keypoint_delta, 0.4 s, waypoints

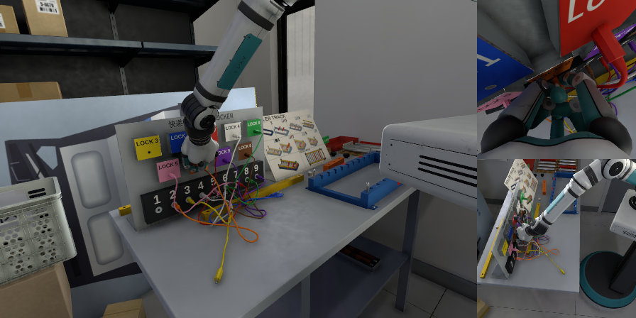R -138 225 756, -17 74 65, 65 59 -49, 25, tips 0 17 122, 12 4 145, -15 -21 75, 13 -15 97, -11 3 144. Base. Camera 386, -2 27 96, 100 7 0

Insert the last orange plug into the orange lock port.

R499499502495495504504503498t500511482i484496492m502503515r499498496l515498492 B500500500
